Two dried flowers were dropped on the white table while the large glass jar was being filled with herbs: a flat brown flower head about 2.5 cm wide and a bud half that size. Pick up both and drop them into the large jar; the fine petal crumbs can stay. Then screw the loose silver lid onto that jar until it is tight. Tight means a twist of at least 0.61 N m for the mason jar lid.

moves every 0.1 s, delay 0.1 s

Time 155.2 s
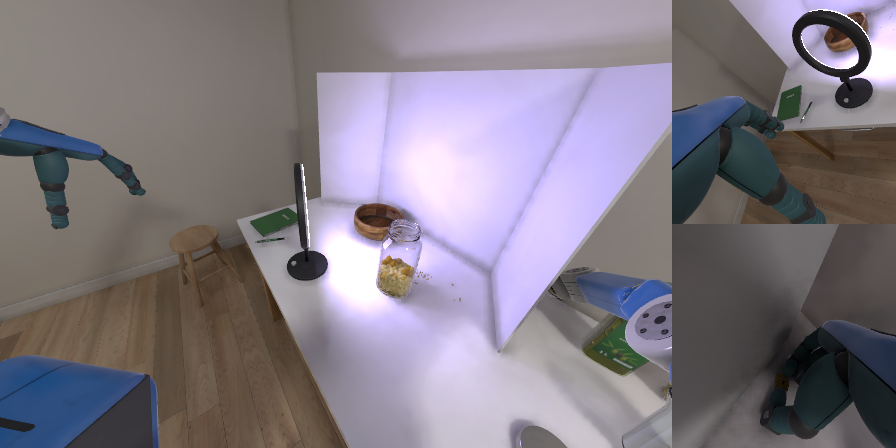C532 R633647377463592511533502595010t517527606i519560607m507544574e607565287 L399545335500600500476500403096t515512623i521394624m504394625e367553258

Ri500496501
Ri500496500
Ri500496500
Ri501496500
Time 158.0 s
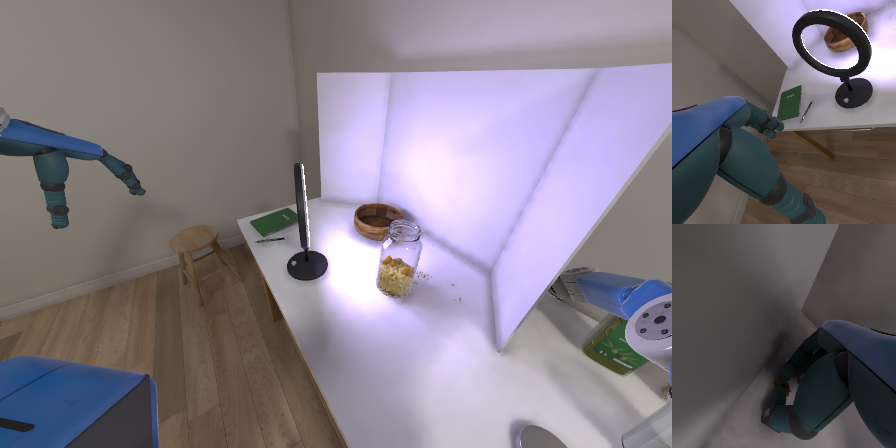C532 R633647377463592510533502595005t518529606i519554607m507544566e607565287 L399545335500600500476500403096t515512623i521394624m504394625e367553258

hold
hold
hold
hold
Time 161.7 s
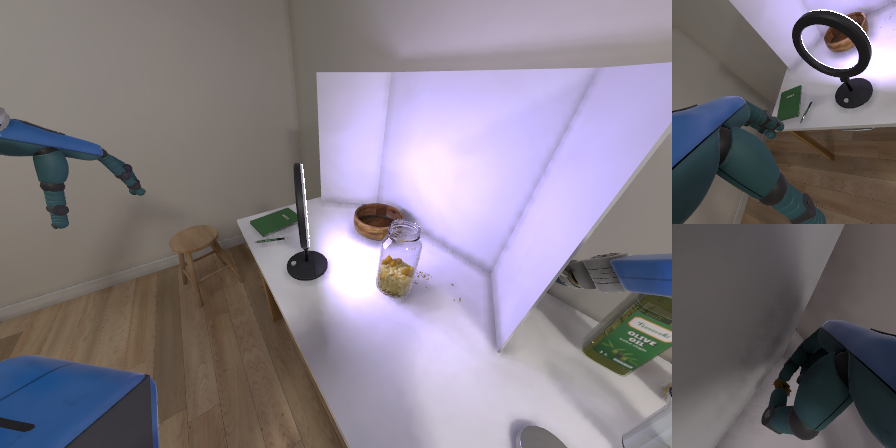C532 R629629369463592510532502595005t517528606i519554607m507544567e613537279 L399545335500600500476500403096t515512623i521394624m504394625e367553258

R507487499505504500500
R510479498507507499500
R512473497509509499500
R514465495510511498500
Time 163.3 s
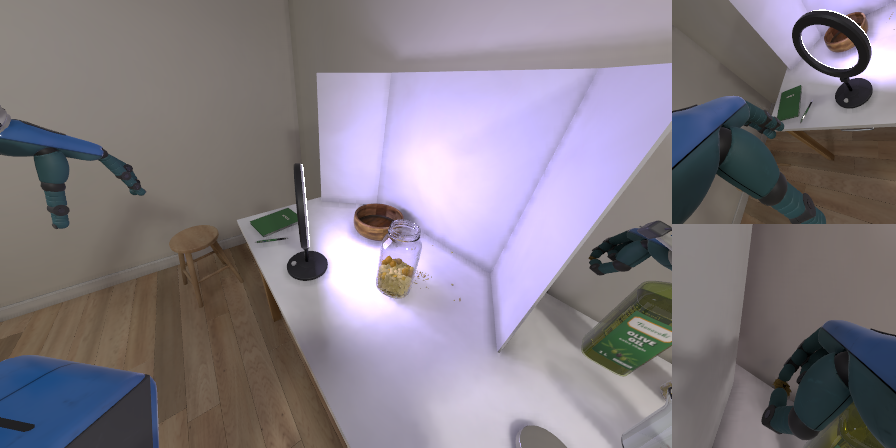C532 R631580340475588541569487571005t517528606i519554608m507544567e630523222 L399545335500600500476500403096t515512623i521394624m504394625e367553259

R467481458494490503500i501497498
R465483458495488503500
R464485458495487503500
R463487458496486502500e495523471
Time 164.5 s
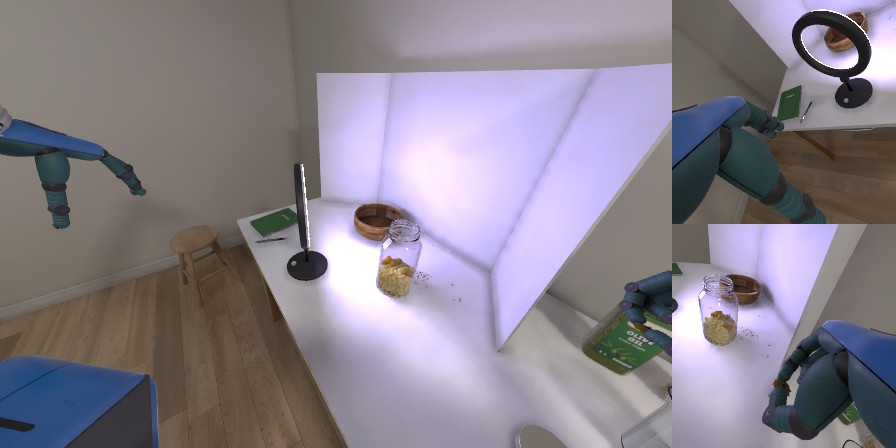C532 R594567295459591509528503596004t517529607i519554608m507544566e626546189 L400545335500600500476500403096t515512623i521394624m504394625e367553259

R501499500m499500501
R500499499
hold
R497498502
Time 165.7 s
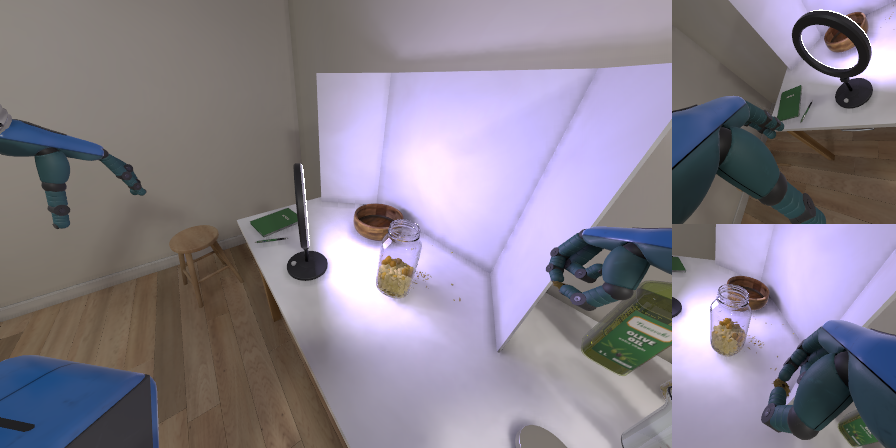C532 R576563310468595506529503596005t518529607i519554608m506544567e629524213 L399545335500600500476500403096t515512623i521394624m504394625e367553259

R459493540499501493500
R462499542499501494500
R467506544499500494500
R473514545499500494500e467479557
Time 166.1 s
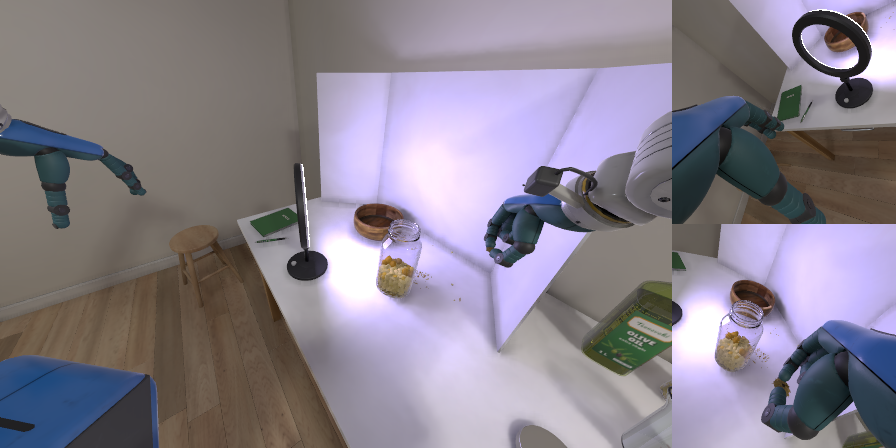C532 R560560326477597504530503595005t518529607i519554608m506544567e620506238 L400545335500600500476500403096t515512623i521394624m504394625e367553259

R481521545500500494500
R486526545500500494500i500497499
R491527547499500493500
R493524549499501493500
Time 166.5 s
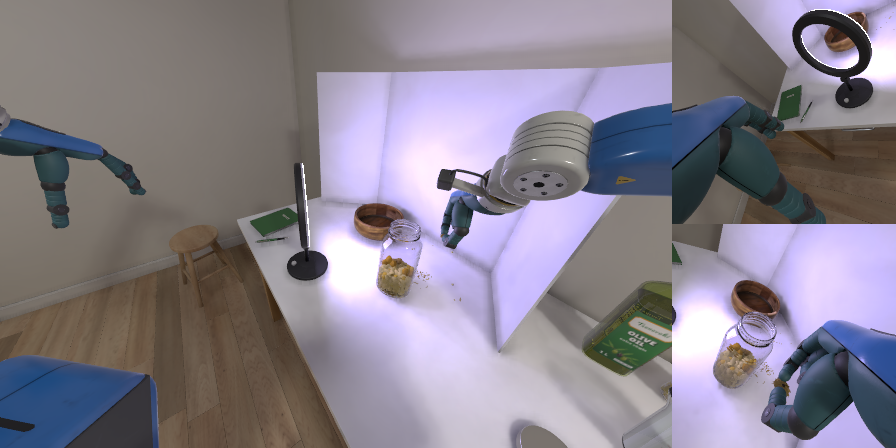C532 R551568344485599503530502595005t518529607i519554608m506544567e608500259 L400545335500600500476500403096t515512623i521394624m504394625e367553258

R494518551499501494500i501497498m500500499e467509546
R494512552499500494500e466511542
R495506552500500494500
R496506548500500494500
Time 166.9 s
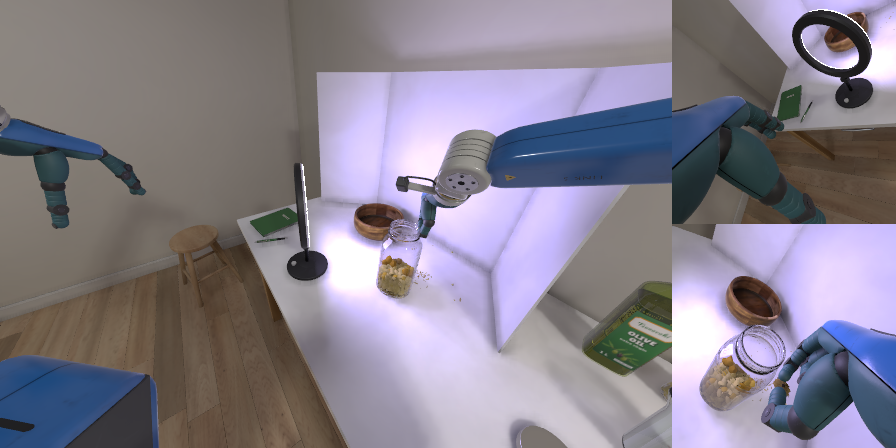C532 R547576363493600500531502595005t518529607i519554608m506544567e595504277 L400545335500600500476500403096t515512623i521394624m504394625e367553258

R498511538500500496500
R500517526500500497500
R502519513
R502516503t499501499i500498499
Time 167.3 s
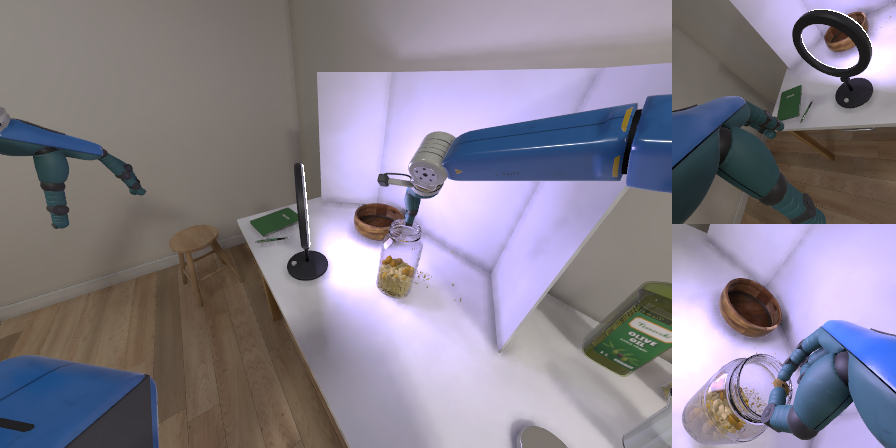C532 R546581379499600499531501595004t518529607i519554608m506544566e585511288 L400545335500600500476500403096t515512623i521394624m504394625e368553258

R502509499m500500501
hold
hold
hold
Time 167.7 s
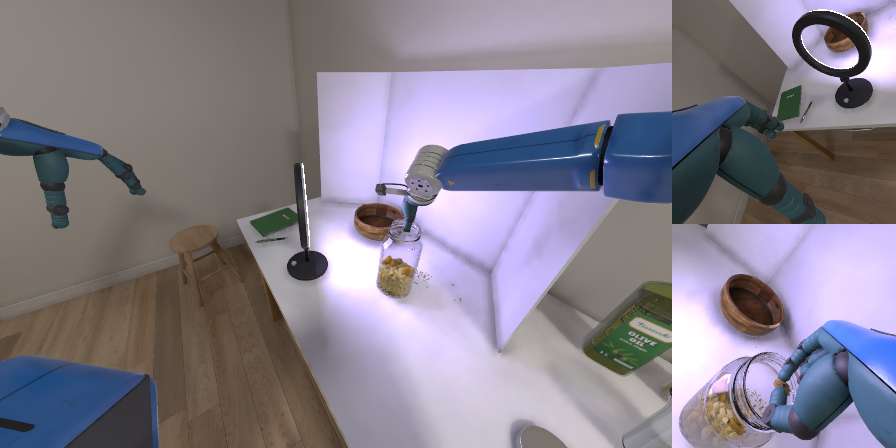C532 R546586381500600500531500595004t517529606i519554608m506544567e584513290 L400545335500600500476500403096t515512623i521394624m504394625e367553258

hold
R501498498
hold
R501498498
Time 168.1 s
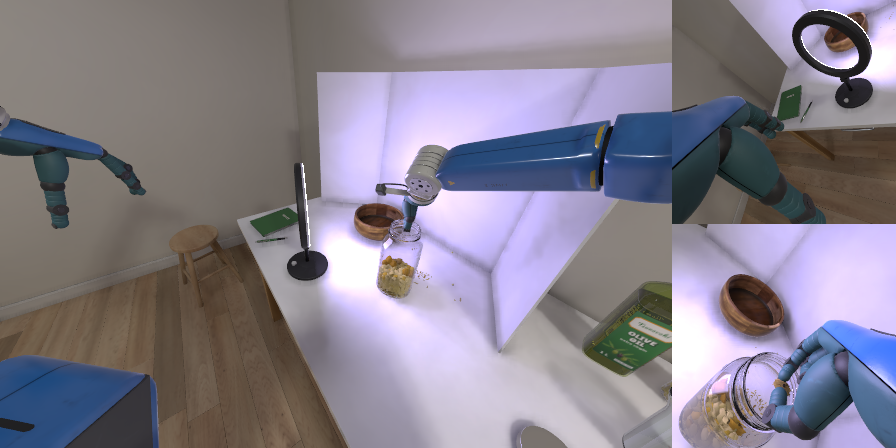C532 R546586381500600500531500595004t517529606i519554608m506544567e585513290 L400545335500600500476500403096t515512623i521394624m504394625e367553258

hold
R501498499
hold
hold
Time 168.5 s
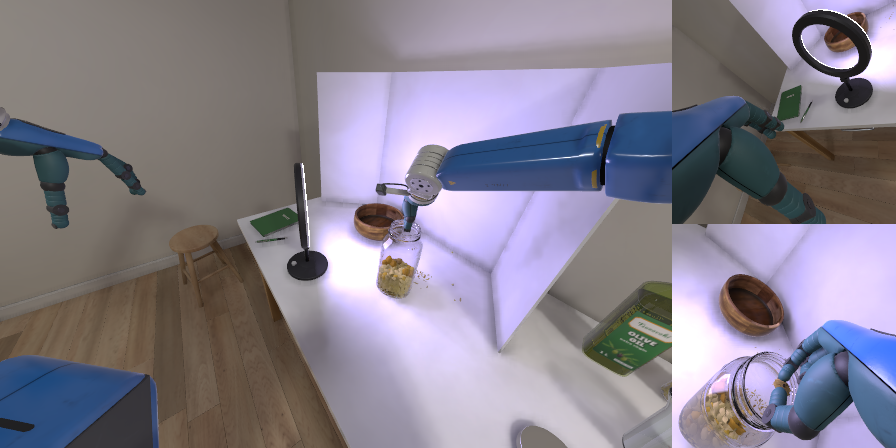C532 R546586381500600500531500595004t517529606i519554608m506544567e585513290 L400545335500600500476500403096t515512623i521394624m504394625e367553258

hold
hold
hold
hold
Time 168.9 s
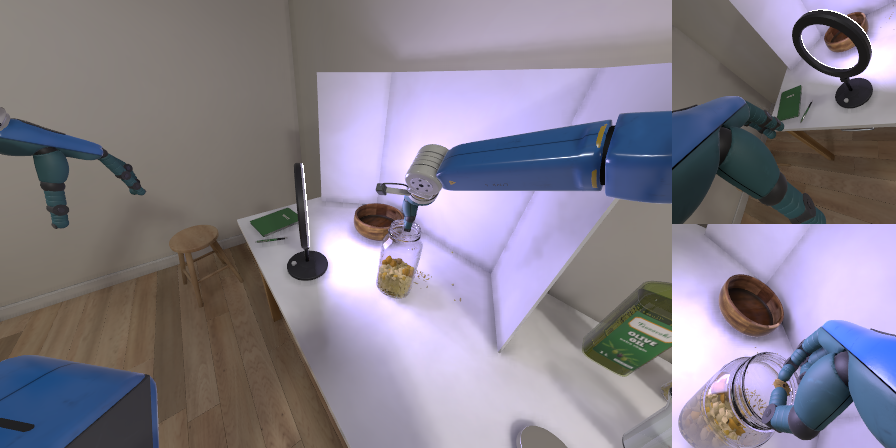C532 R546586381500600500531500595004t517529606i519554608m506544567e585513290 L400545335500600500476500403096t515512623i521394624m504394625e367553258

hold
hold
hold
hold
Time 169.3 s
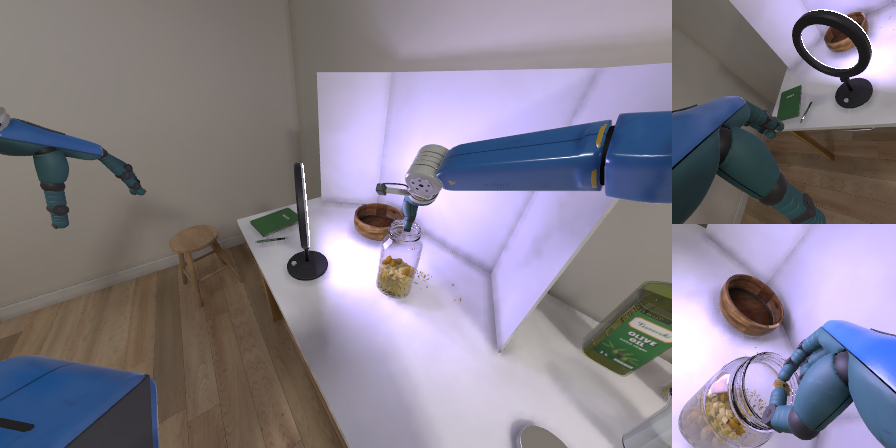C532 R546586381500600500531500595004t517529606i519554608m506544567e585513290 L400545335500600500476500403096t515512623i521394624m504394625e367553258

hold
hold
hold
hold
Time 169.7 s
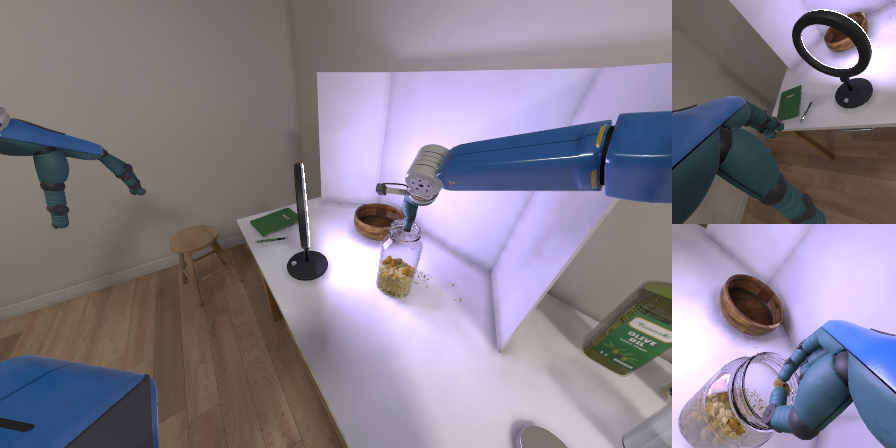C532 R546586381500600500531500595004t517529606i519554608m506544567e585513290 L400545335500600500476500403096t515512623i521394624m504394625e367553258

Rm500500501
Ri500499499
Rt500499500i500501500m500500499
Rt500497500i500502500m500500499
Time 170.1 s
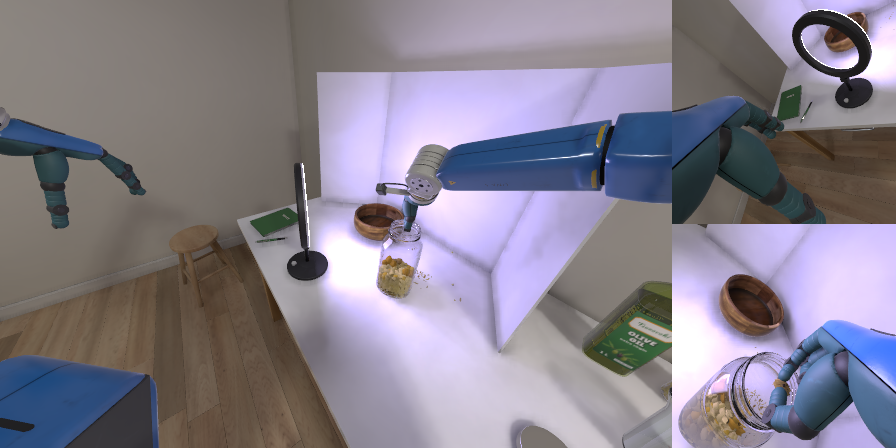C532 R546586381500600500531500595004t517529606i519554608m506544568e585513290 L400545335500600500476500403096t515512623i521394624m504394625e367553258

Rt500495501i500504500
Rt499493501i498513500m500500502
Rt500498500m500500505
Rt501502499m500500506
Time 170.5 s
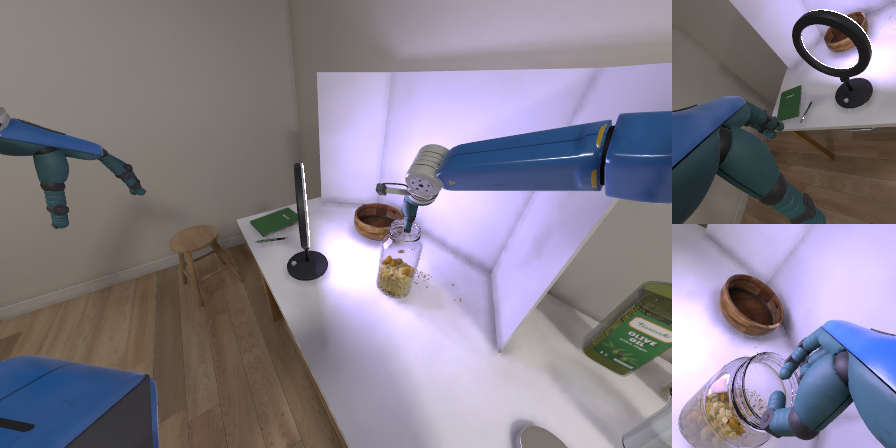C532 R546586381500600500531500595012t517524607i519559608m506543567e585513290 L400545335500600500476500403096t515512623i521394624m504394625e367553258

hold
Rm500500503
Rt500501500
hold
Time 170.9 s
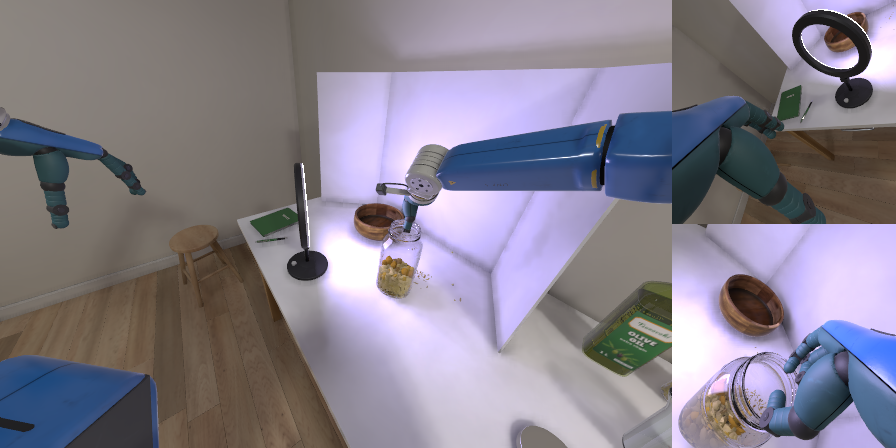C532 R546586381500600500531500595015t517526606i517568608m506543573e585513290 L400545335500600500476500403096t515512623i521394624m504394625e367553258

hold
hold
hold
hold
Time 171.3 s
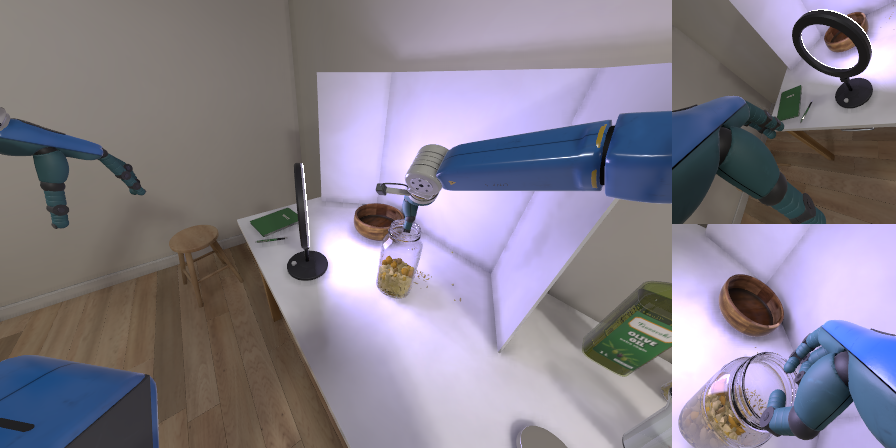C532 R546586381500600500531500595014t517526606i517568608m506543574e585513290 L400545335500600500476500403096t515512623i521394624m504394625e367553258

hold
hold
hold
hold
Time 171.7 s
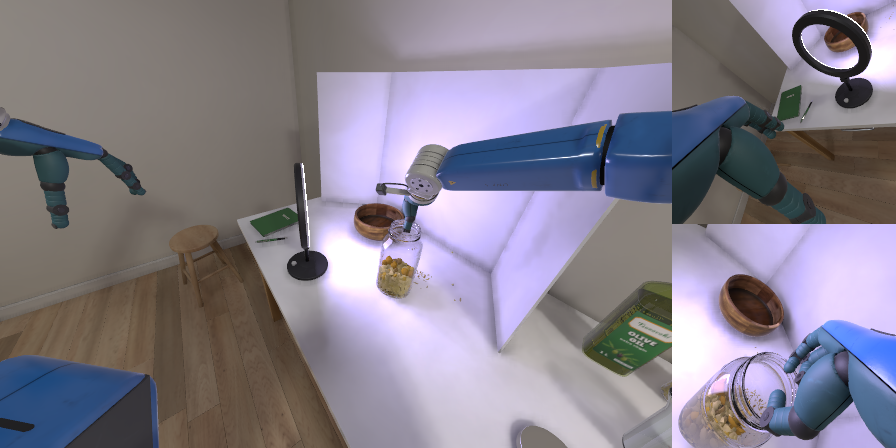C532 R546586381500600500531500595014t517526606i517568608m506543574e585513290 L400545335500600500476500403096t515512623i521394624m504394625e367553258

hold
hold
hold
hold
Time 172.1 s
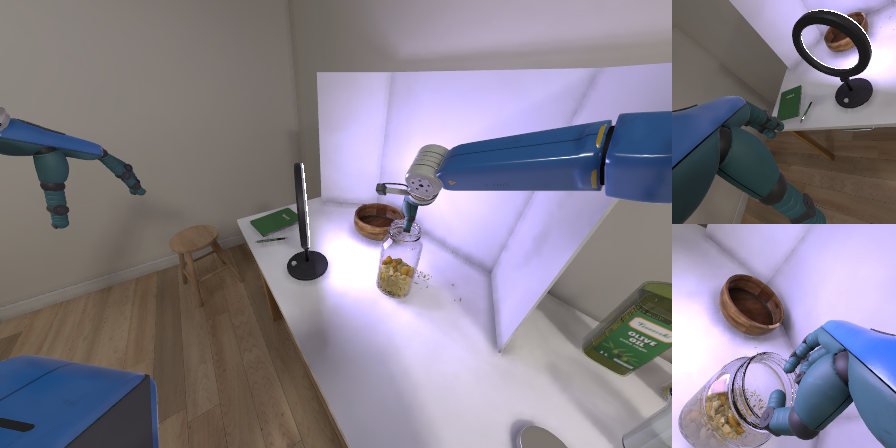C532 R546586381500600500531500595014t517526606i517568608m506543574e585513290 L400545335500600500476500403096t515512623i521394624m504394625e367553258

hold
hold
hold
hold
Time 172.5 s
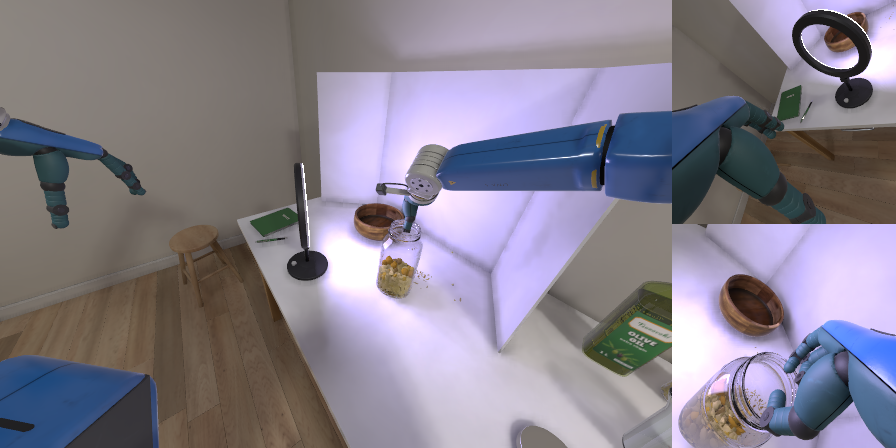C532 R546586381500600500531500595014t517526606i517568608m506543574e585513290 L400545335500600500476500403096t515512623i521394624m504394625e367553258

hold
hold
hold
hold
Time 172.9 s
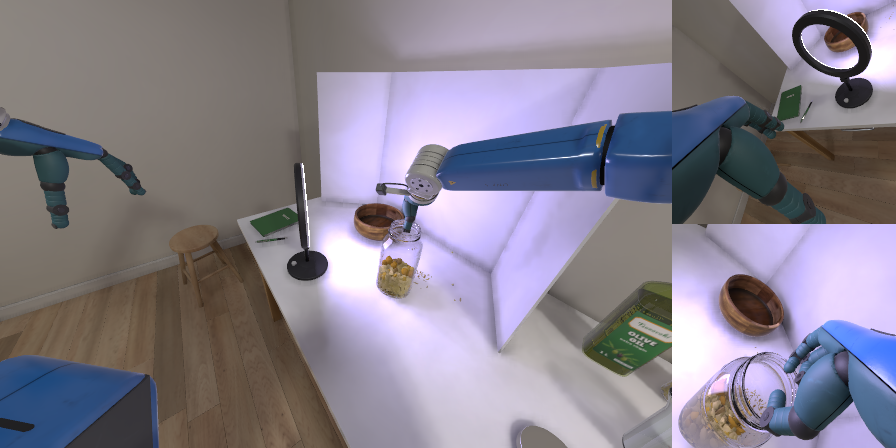C532 R546586381500600500531500595014t517526606i517568608m506543574e585513290 L400545335500600500476500403096t515512623i521394624m504394625e367553258

hold
hold
hold
hold
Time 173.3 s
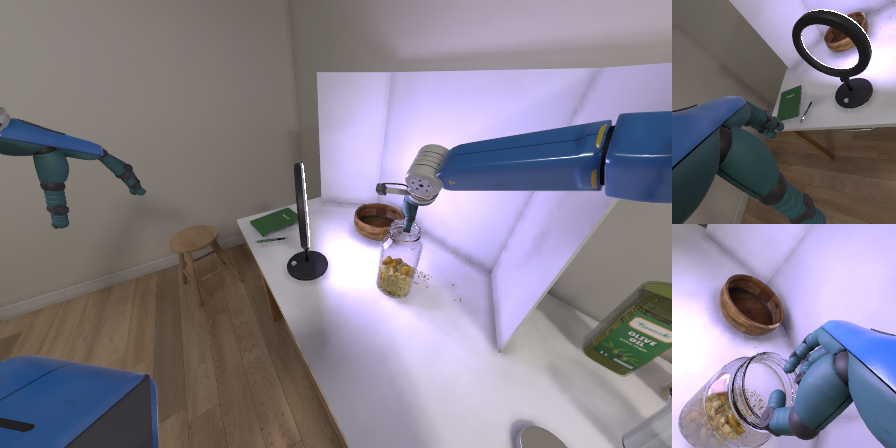C532 R546586381500600500531500595014t517526606i517568608m506543574e585513290 L400545335500600500476500403096t515512623i521394624m504394625e367553258

hold
hold
hold
hold
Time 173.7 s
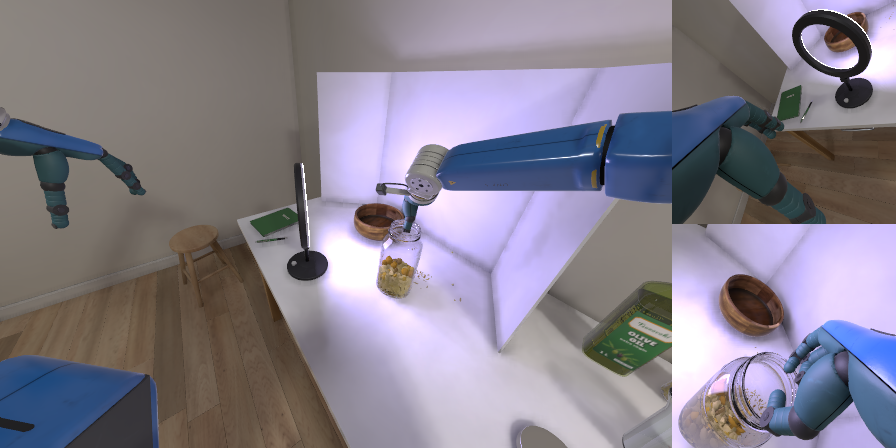C532 R546586381500600500531500595014t517526606i517568608m506543574e585513290 L400545335500600500476500403096t515512623i521394624m504394625e367553258

hold
hold
hold
hold
